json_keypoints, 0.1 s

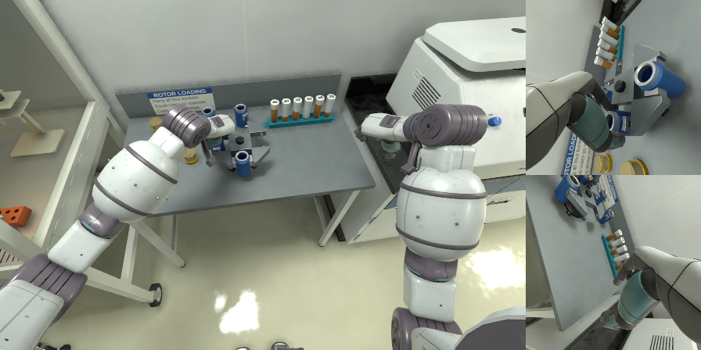R 591 -362 966, 27 -33 -90, 77 63 0, 40, tips 22 17 153, 22 99 154, 9 54 93. L 719 118 881, 35 29 -89, -66 75 -1, 28, tips 22 -24 153, 22 -89 155, 9 -56 79. Base. Camera 143 -5 1500, 56 -4 -83, -6 -100 0
{"right": {"points": [558.0, -322.2, 1074.8, 567.6, -380.6, 966.2, 613.9, -342.5, 966.4], "thumb": [21.9, 16.6, 153.3], "index": [21.6, 99.4, 154.5], "middle": [8.8, 54.5, 93.0]}, "left": {"points": [676.3, 82.5, 987.2, 702.7, 135.9, 880.2, 734.4, 99.9, 880.9], "thumb": [22.2, -23.8, 153.2], "index": [22.1, -88.8, 154.5], "middle": [8.9, -55.6, 78.5]}, "base": [0.0, 0.0, 0.000]}

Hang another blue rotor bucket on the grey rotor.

{"right": {"points": [557.7, -322.2, 1074.7, 567.3, -380.7, 966.2, 613.7, -342.5, 966.3], "thumb": [21.7, 16.1, 152.5], "index": [21.6, 99.6, 154.5], "middle": [8.3, 54.5, 92.9]}, "left": {"points": [676.0, 82.6, 979.1, 707.9, 130.0, 872.3, 729.4, 105.7, 872.8], "thumb": [24.2, -48.0, 148.2], "index": [25.4, -66.3, 149.3], "middle": [8.9, -55.6, 78.4]}, "base": [-0.1, -0.1, 0.000]}
